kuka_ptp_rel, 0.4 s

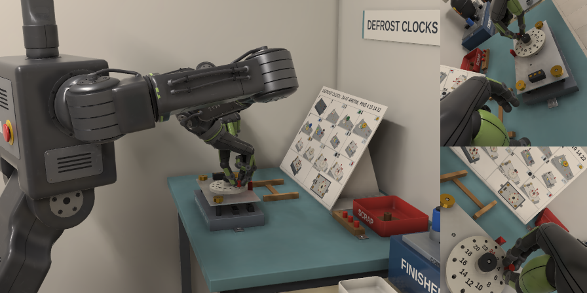R joints 98 18 -111 114 -128 86 -65, 460 -36 103, 5 -4 -100, 98 -20 6, 3, tips 15 37 124, 24 54 125, 7 56 125, -10 43 56, -22 42 51. L joints 71 31 -53 58 97 -91 -72, 568 193 130, 1 0 -100, 9 100 0, 47, tips 15 -16 124, 23 -78 126, 6 -78 125, -10 -41 66, -22 -39 60. Torso joints 439. Base. Camera -305 -1091 514, 54 80 -24, 82 -57 -3

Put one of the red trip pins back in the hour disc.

R: PTP_REL {A1 -0.48, A2 -0.16, A3 -0.37, A4 -0.14, A5 -0.57, A6 -0.14, A7 0.34}
R: GRIP(5.0)
R: SET_thumb({thumb_x -0.9, thumb_y -12.2, thumb_z 3.5})
R: SET_index({index_x 1.2, index_y 7.8, index_z 2.4})
R: SET_middle({middle_x 0.7, middle_y 7.6, middle_z 2.6})
L: GRIP(47.6)
